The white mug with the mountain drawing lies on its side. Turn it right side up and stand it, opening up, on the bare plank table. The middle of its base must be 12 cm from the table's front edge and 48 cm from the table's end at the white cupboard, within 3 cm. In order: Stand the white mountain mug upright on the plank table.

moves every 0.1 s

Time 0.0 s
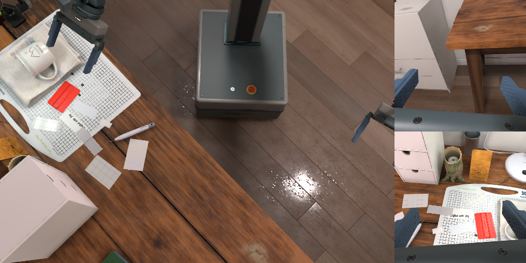C574 R417716361451564441419492558110e391641455 L622754308448537423425524562110e652731441

R500498501 L501499501
R495505501502501498500e501514509
R486516499506502496500e505538522
R475531500510504492500e506550525
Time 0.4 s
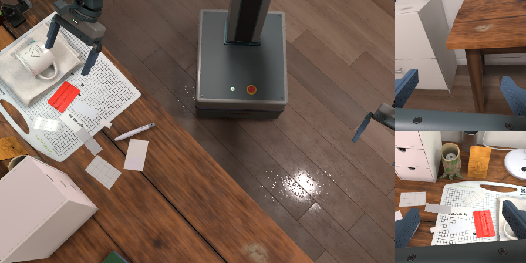C574 R414719360451567444420492559110e391645457 L622754308448537423425524562110e652731441

R465544502514506489500e510554523
R458551506516507487500e510546516
R455552511518508486500
R455550517519509485500
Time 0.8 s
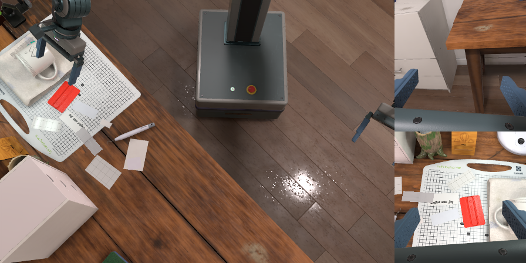C574 R400736362458582462424491564110e394660464 L622754308448537423425524562110e652731441

R455547523519509485500
R455543529519509486500
R454539535519509487500
R454534541519509487500
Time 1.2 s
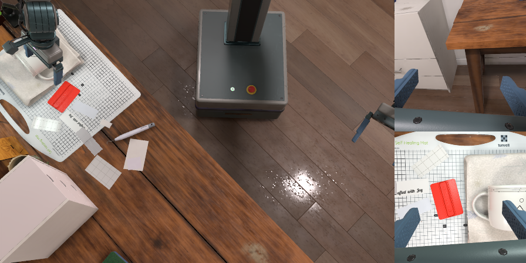C574 R385751371470594485429488570110e397668464 L622754308448537423425524562110e652731441

R455529546520509487500
R459523547518508488500
R465516543516507490500
R476509533511505494500
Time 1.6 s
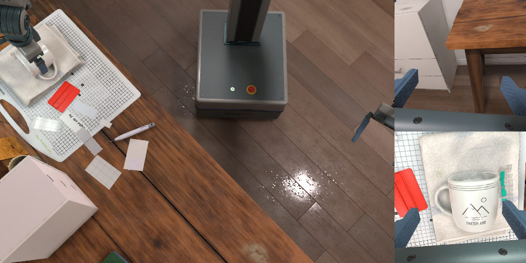C574 R371759385482598506434483573110e397670464 L622754308448537423425524562110e652731441

R487503520507503497500
hold
hold
hold
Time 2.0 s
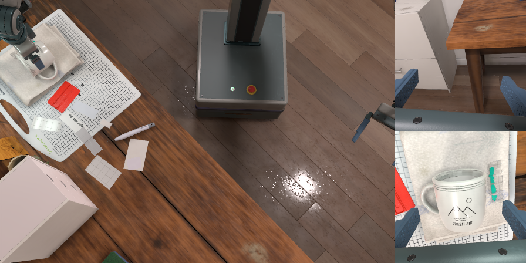C574 R369759388484598511435481573110e398671464 L622754308448537423425524562110e652731441

hold
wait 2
R501497502
hold
hold
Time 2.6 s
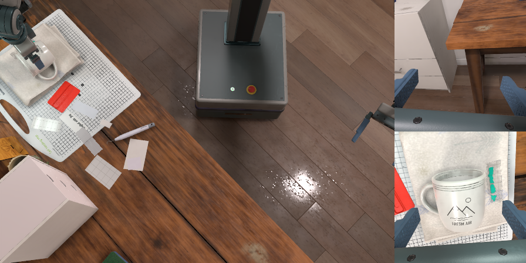C574 R369759388484598511435481573110e397670464 L622754308448537423425524562110e652731441

hold
R499505502500500496500
R497514503500500491500
R495524504501501486500
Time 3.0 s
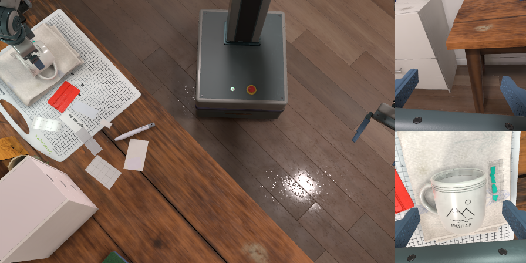C574 R368762389489599511434485573110e398672464 L622754308448537423425524562110e652731441

R493531504501500483500
R495534504501500481500
R497534504500500482500
R500527503500500486500
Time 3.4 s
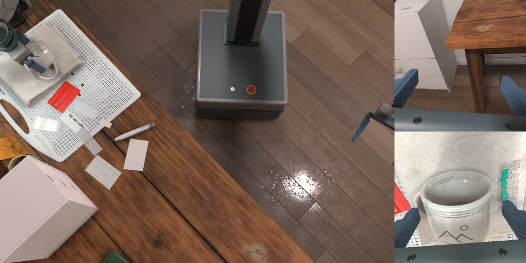C574 R366773390510599512432498573110e404686457 L622754308448537423425524562110e652731441

R502519503500500490500
R503509502 L501499501
R502503502
hold
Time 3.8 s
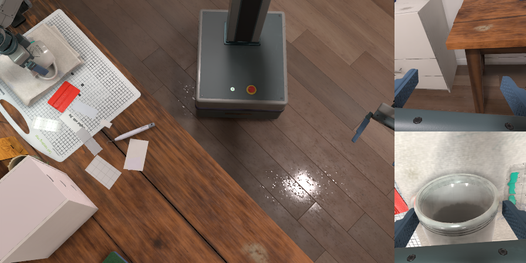C574 R367777390516598513432502573110e407691453 L622754308448537423425524562110e652731441

hold
hold
R501498500500500500460
hold
R501498501
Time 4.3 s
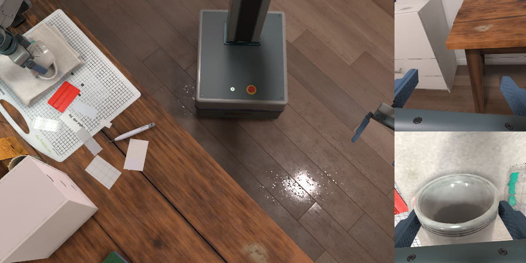C574 R367777390517598513432502573090e407692452 L622754308448537423425524562110e652731441

hold
hold
hold
R501497501
R505490499499500500500
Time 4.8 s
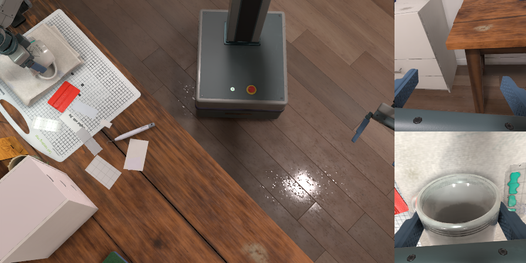C574 R367777390517598513432502573089e407691453 L622754308448537423425524562110e652731441

R511482495497499501500
R524473485492497502500
R539468475487495503500
R552468465483494504500
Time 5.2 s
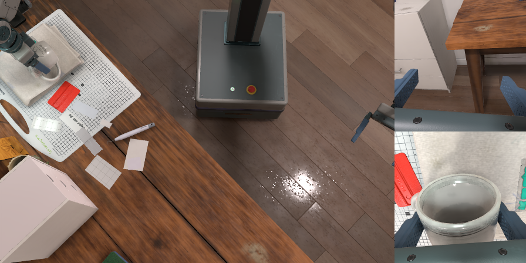C574 R372771386514599506430505571089e404685459 L622754308448537423426525562110e652731441

R560472460481494505500
R563477457480494505500
R563481455481493505500
R563484454482494505500
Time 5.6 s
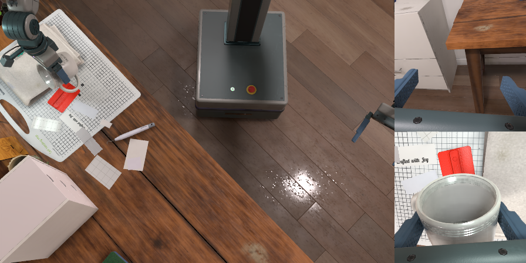C574 R394764371507598484424516563089e401679465 L622754308448537423425524562110e652731441

R562485454482494506500
R562487454483495506500
R562488454484495507500
R562489454484495507500
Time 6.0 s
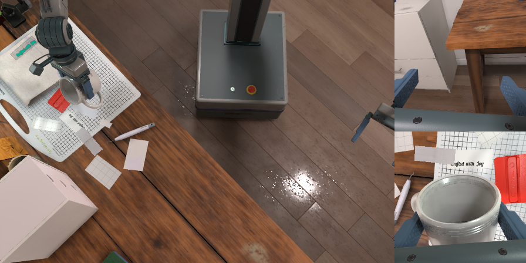C574 R413760356501594466419521555089e408691464 L622754308448537423425525562110e652731441

R561491454484495507500
R561492454485495507500
R561493454485496507500
R561493453485496508500
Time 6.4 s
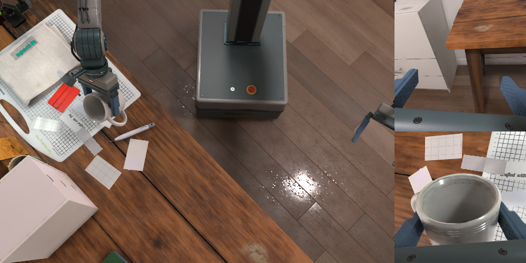C574 R433759341496587451414522547089e425712459 L622754308448537423425524562110e652731441

R561494454485496508500
R561495454485496508500
R561497454485496509500
R560499454485496510500
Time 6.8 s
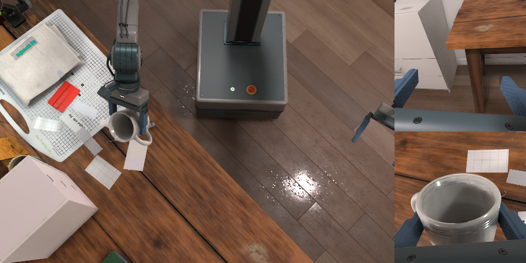C574 R450758327491579439411521540089e451729450 L622754308448537423425524562110e652731441

R560499453484496510500
R559501453483496511500
R557503453482496512500
R554505454481497514500
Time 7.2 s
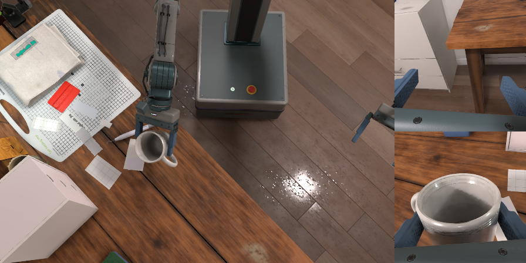C574 R471760309484562423407516532089e479737442 L622754308448537423425524562110e652731441

R549507457481497515500
R541509462480497515500
R531510469480497515500
R519511479482497514500
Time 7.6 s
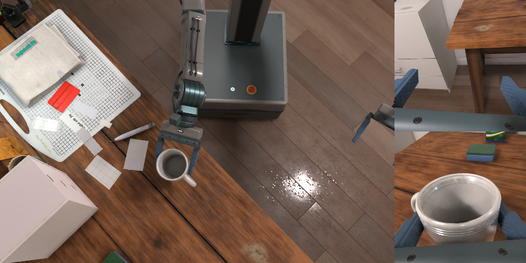C574 R483763296477541412404506528089e497737436 L622754308448537423425524562110e652731441

R509510488486498512500
R503508495491498508500
R501504499
hold
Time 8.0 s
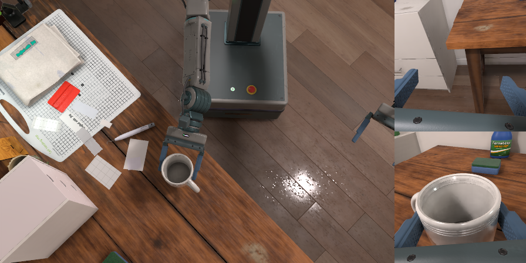C574 R485765294475530408403500526089e500737435 L622754308448537423425524562110e652731441

hold
hold
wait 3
R498498502
hold
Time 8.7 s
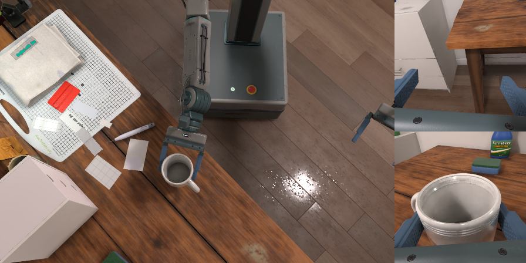C574 R485766294476530408403500525089e500737435 L622754308448537423425524562110e652731441

hold
hold
R500505501
R500513501
R500520501
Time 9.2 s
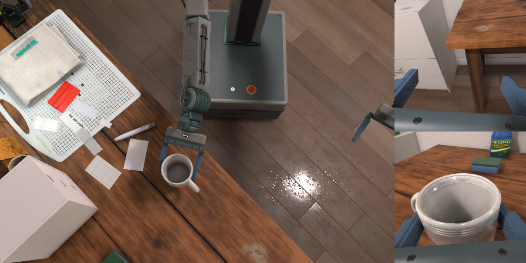C574 R485767294476529408403500525089e499737435 L622754308448537423425524562110e652731441

R499523501
R499520501
R500516502
R500511502
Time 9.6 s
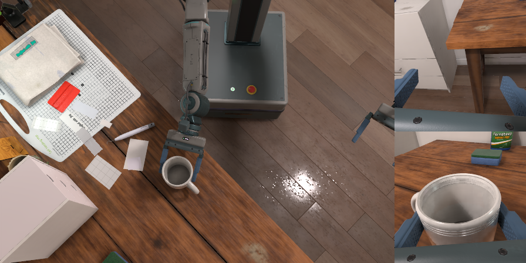C574 R485774294476529408403500525089e499736433 L622754308448537423425524562110e652731441

R500507502
hold
hold
hold
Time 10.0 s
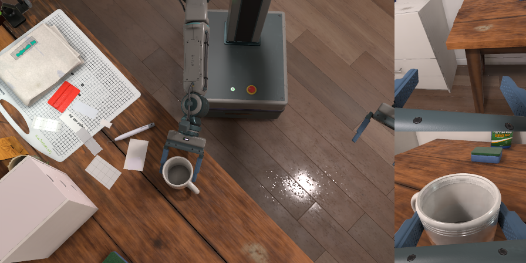C574 R485776294476529407403500525089e499736432 L622754308448537423425524562110e652731441

R500501501500500500500
hold
hold
hold
